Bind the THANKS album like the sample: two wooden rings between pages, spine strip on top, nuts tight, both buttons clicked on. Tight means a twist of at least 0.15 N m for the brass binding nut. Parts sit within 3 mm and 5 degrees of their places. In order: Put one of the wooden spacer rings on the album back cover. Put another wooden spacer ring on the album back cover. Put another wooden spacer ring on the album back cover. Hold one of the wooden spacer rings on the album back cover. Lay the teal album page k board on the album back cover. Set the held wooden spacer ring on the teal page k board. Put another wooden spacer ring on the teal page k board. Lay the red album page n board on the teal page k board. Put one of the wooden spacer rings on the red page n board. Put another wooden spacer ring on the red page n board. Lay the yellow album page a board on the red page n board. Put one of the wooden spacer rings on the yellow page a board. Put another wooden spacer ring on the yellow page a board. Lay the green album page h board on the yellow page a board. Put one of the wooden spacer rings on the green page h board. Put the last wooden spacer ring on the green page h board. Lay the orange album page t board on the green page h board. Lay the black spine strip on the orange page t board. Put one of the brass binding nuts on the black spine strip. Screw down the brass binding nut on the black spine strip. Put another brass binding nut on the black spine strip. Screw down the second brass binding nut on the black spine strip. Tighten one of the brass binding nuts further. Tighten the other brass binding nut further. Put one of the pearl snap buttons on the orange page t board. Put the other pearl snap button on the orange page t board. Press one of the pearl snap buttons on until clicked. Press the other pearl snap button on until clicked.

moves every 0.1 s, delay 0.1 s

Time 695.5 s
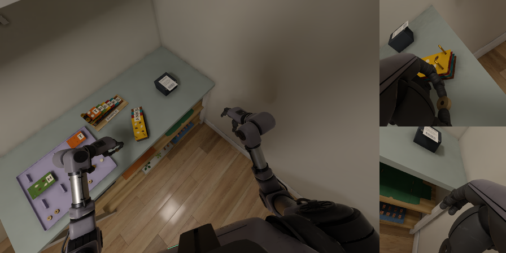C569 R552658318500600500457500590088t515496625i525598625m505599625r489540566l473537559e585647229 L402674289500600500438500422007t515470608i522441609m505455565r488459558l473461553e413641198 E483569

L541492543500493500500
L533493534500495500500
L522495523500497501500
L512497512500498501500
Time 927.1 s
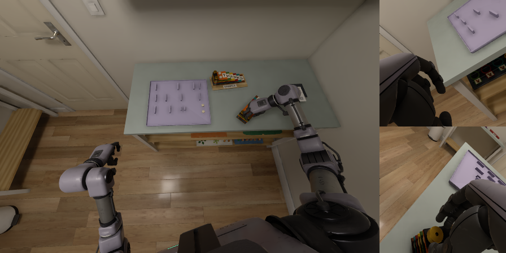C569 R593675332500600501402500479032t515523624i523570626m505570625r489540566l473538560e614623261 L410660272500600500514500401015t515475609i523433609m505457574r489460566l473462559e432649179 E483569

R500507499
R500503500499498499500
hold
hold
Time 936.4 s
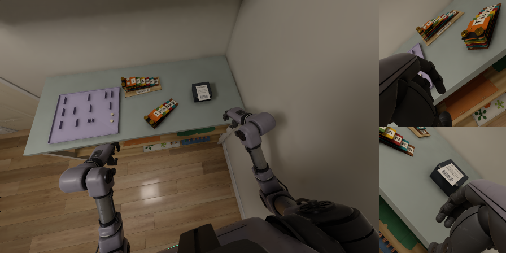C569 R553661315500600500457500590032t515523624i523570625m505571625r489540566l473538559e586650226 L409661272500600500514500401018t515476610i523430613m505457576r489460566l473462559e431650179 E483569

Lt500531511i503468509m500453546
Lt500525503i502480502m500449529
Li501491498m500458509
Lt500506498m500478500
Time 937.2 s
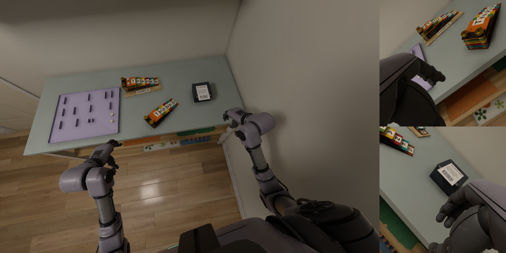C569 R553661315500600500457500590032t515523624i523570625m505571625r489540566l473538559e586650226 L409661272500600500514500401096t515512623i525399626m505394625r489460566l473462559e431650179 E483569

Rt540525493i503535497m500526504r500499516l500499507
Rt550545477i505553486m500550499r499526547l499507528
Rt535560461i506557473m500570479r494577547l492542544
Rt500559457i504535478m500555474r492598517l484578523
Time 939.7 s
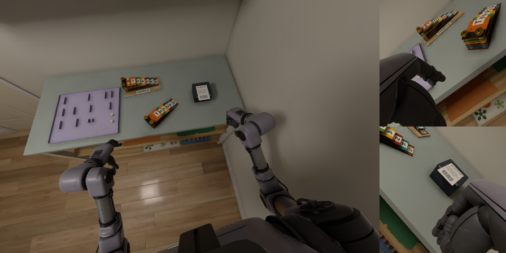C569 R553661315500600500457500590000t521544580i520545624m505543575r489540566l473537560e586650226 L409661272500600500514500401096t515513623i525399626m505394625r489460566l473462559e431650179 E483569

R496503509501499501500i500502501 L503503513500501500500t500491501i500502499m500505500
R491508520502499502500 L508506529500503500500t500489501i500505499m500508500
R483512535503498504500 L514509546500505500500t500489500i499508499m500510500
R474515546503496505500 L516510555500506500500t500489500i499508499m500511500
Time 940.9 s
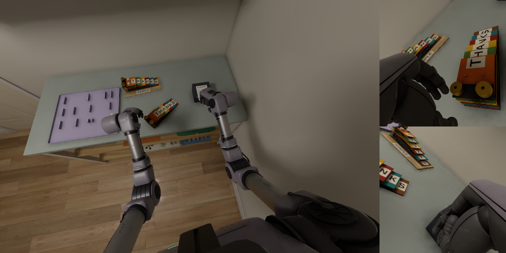C569 R513671358482598512441480578000t521544580i520547625m505543575r489540566l473537560e548645256 L428673329500600499494499400035t515477624i523427625m505429625r489460566l473462559e457641234 E483569

R442494525506491503500 L514509515i500502500m500501500
R440492522507491503500 Lt500501500i500500501
R438488518507491503500 Lt500501500i500499500
R441486514507491502500 Lt500496499i500502499m500503499r500500499l500500499
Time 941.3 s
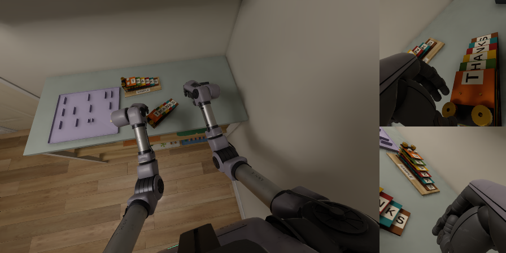C569 R489668368477596518433471569000t521544580i520547625m505543575r489540566l473537560e534636266 L432675333500600500494500400034t515478624i523428626m505430625r489460566l473462559e460640236 E483569

R449487510506492501500 Lt500501500i500502500m500500501r500500501l500500501
R462491506504494501500 Lt500496500i500503500m500501500r500500499l500500499
R478506502503496501500 Lt501495499i500504499m500502499r500500497l500500498
R491525500 Lt500500501i500499500m500500499r500500501l500500501
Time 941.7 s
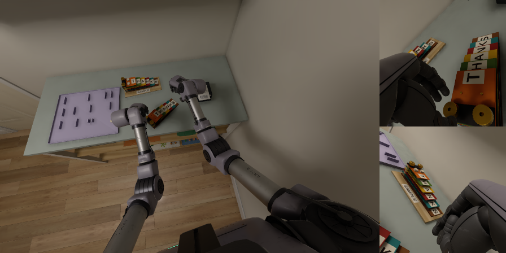C569 R472665371473594522428466560000t521544580i520547625m505543575r489540566l473537560e526629271 L432675333500600500494500400028t515474624i522432625m505431625r489460565l473462558e460640236 E483569

R499540500 Li500498500m500499500r500500501l500500501
R501544500 Lt500503501i500498501m500498501r500500502
R500540500 Lt500501500
R501535500
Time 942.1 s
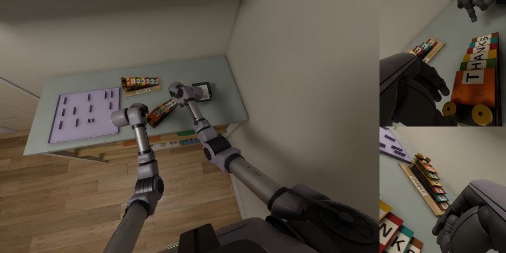C569 R472682371473594522427465560000t521544580i520547625m505543575r489540566l473537560e527628273 L432675333500600500494500400031t515476625i523430625m505430625r489460566l473462559e460640236 E483569

R501521500
R501510500
hold
hold
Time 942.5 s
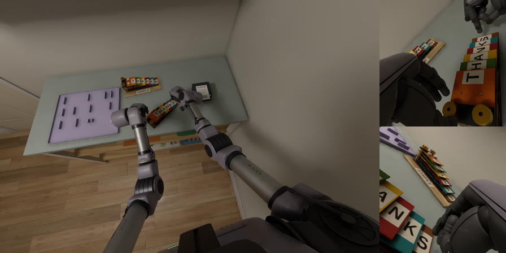C569 R472687371473594522428465560000t521544580i520547625m505543575r489540566l473537560e528627275 L432675333500600500494500400031t515476625i523430626m505430625r489460566l473462559e460640236 E483569

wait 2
R499499500
L499499501
R499499500
L499500500
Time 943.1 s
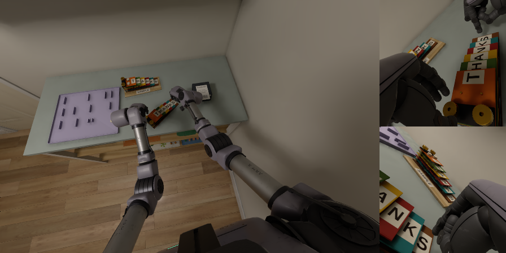C569 R472687371473594522428465560000t521544580i520547625m505543575r489540566l473537560e528627275 L432675333500600500494500400031t515476625i523430626m505430625r489460566l473462559e459640236 E483569

hold
hold
R501510499 L500503500
R501518498 L501506500
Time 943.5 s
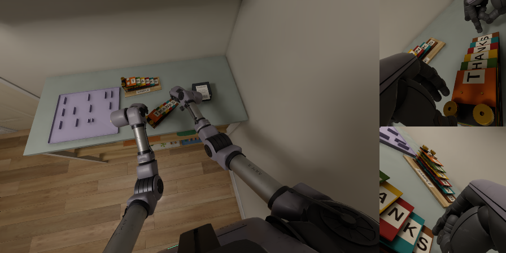C569 R472688371473594522428465559000t521544580i520547625m505543575r489540566l473537560e528626275 L432675333500600500494500400031t515476625i523430626m505430625r489460566l473462559e459640236 E483569

R501518498 L501508499
R501511499500501500500 L501507499
R500507500 L500505499
R500506500
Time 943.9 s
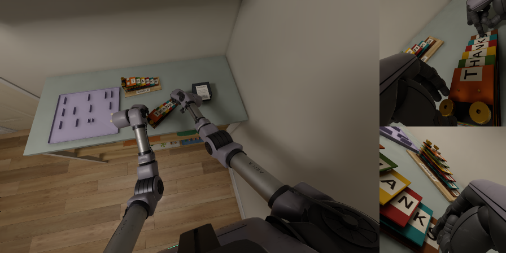C569 R472693371473594522428465560000t521544580i520547624m505543575r489540566l473537560e528624277 L432678332500600500494500400031t515476625i523430626m505430625r489460566l473462559e459640235 E483569

hold
R501505499
hold
Ri500503501
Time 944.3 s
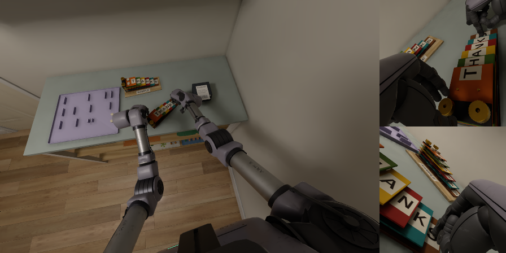C569 R472694371473594522428465560000t521544580i520545624m505543575r489540566l473537560e528623278 L432678332500600500494500400031t515476625i523430626m505430625r489460566l473462559e459640235 E483569

Lt500497500i500502500m500502500
Ri500504501 L500501500t500494500i499506500m500505500
Lm500505500
L500501500500501500500t500495500i499506500m500505500
Lt500500499i499506500m500505500
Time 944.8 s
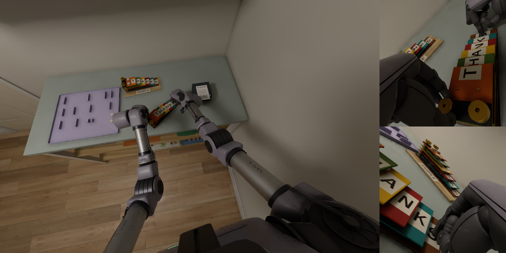C569 R472694371473594522428465560000t521544580i520545624m505543575r489540566l473537560e528623278 L432678332500600500494500400021t515471625i522436626m505435625r489460566l473462559e459640235 E483569

Ri500505502 Lt500501500i500504500m500505500
L500500500i500501500m500505500
L500500500500501500500t501490498i500506498m500503498
Ri500506502 L500500499500503500500t503473491i499514495m500510495r500500497l500500498
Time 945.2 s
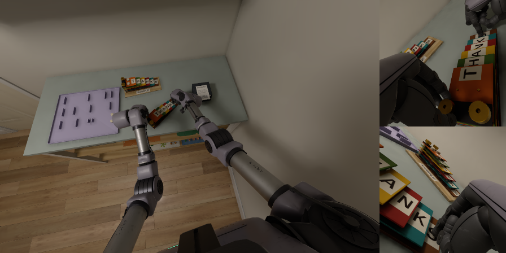C569 R472693371473594522428465560000t521544580i520546624m505543575r489540566l473537560e528623278 L432678333500600500493500400019t515473625i522438626m505439626r489460566l473462559e459640235 E483569

L500500499500512500500t503467487i499517494m500513493
L500500500500522500500r500500497l500500497
L499500500500532500500i499518494r500500497
L500500500500537500500t504470488i499518493m500513494l500500498
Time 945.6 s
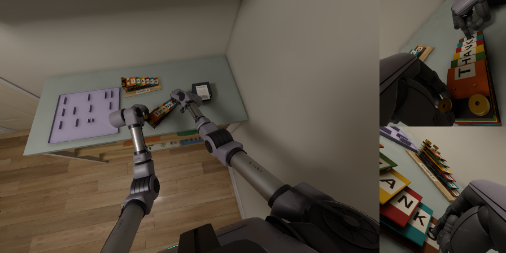C569 R472693371473594522428465560000t521544580i520546624m505543575r489540566l473537560e528623278 L432678333500600500460500408015t514470624i522438626m505440625r489460562l473462556e453639238 E483569

Ri501506502 L500500500500540500500t505468486i498519492m500513493r500500497l500500498
L500500500500541500500r500500497l500500498
L500500499500540500500t505470487i499517493m500512494l500499498
Ri501507502 L500499499500538500500t505470488m500511495r500499497l500499498
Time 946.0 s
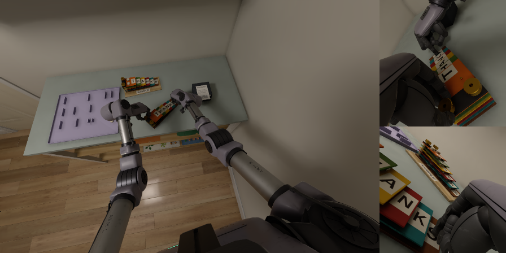C569 R472693371473594522428465560000t521544580i520546624m505543575r489540566l473537560e528623278 L432679332500600500417500444015t515469624i522438626m505440624r489460558l473462554e442631246 E483569

L500499500500533500500i499518493l500499498
L500499500499525500500l500499498
Ri501507502 L500499499500513500500r500499499
R501504498i501508503 L500499499500505500500
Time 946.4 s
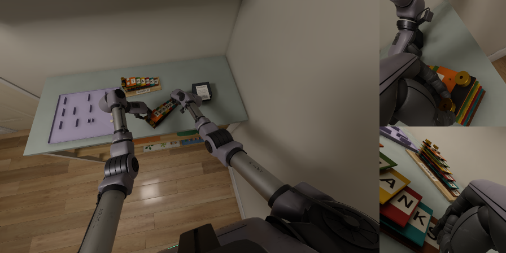C569 R472694371473594522428465560000t521544580i520546624m505543575r489540566l473537560e528623278 L432678332500600500404500471015t515470624i522438626m505440624r488459556l472461551e438620255 E483569

hold
Lt504466485i498521492m500513494r500499500l500499499
Ri500505502 L499500500500500500500t504463482i498523490m500515492
Ri501508502 Lt505459479i498525489m500517491
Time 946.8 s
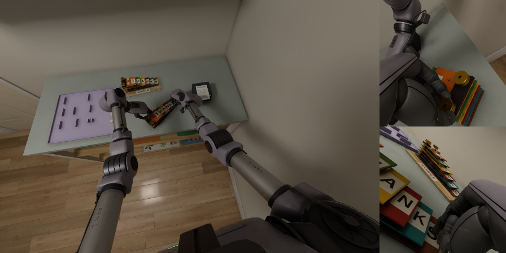C569 R472693371473594522428465560000t521544580i521549625m505543575r489540566l473537560e528624278 L432678332500600500404500471015t515469624i522438626m505440625r488457556l472460551e438620256 E483569

Ri501506502 L499499500t502478492i499513496m500509496
Ri500504501 Lt501501500i500501500m500500501l500501501
Lt501501500i500499500m500499500r500501500
Lt501501500
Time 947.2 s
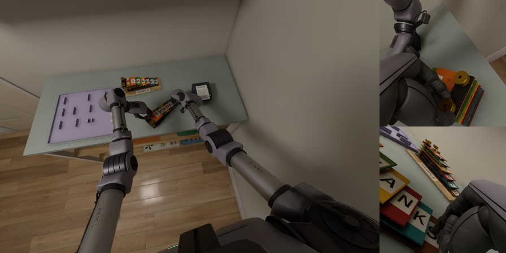C569 R472693371473594522428465560000t521544580i521550625m505543575r489540566l473537560e528624278 L432678332500600500404500471019t515471624i522436626m505439625r488458556l472461551e438620256 E483569

Ri500501500 Li500500499m500499499
Lt500501500i500499500
Ri500502501 Lt500505500i500495500m500495500
Ri500502501 Lt500507500i501492499m500492500r500501505l500501504
Ri500502501 Lt500504500i501495499r500502506l500502505
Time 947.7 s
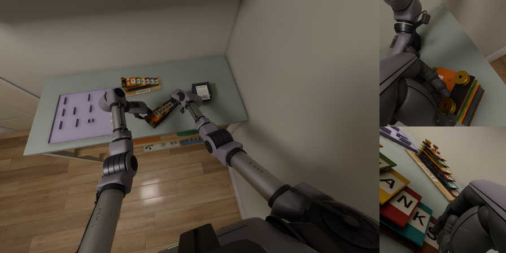C569 R472693371473594523428465560000t521544580i521549625m505543575r489540566l473537560e528624278 L432678332500600500404500471028t515476624i522431626m505434625r488459557l473461552e438620256 E483569

Lr500501507l500502505
Ri500502501 Lt500499500i500501500m500499500r500500505l500501504
Ri500501500 Ll500500503
L500500500r500500502
